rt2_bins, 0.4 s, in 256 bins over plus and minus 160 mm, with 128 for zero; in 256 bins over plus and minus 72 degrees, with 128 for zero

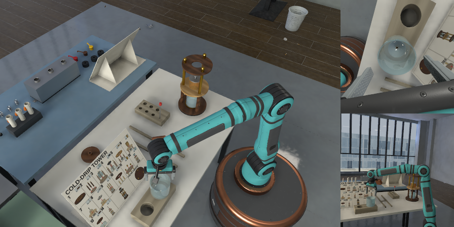R 411 562 192, 0 0 -100, 78 63 0, 110. Base. Camera 39 1045 1340, 37 -55 -75, -82 -58 2

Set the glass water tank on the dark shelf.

0 128 127 104 128 128 128 1 128 128 128
